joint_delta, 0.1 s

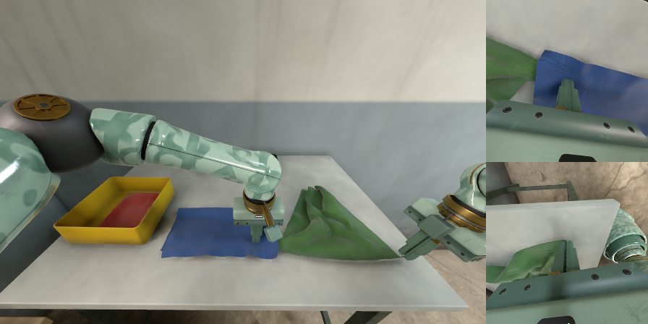R joints 92 86 -74 116 135 -103 -38, 432 -379 873, 0 25 -97, -98 -17 -5, 2. L joints 127 2 -115 92 135 -79 103, 485 -34 854, 0 0 -100, 0 100 0, 0. Torso joints 188. Base. Head 0 32. Camera 225 0 1243, 85 0 -52, 0 -100 0

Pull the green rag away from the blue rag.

R498504501491502498489502 L491497495497490507499501 B500500500 E499500
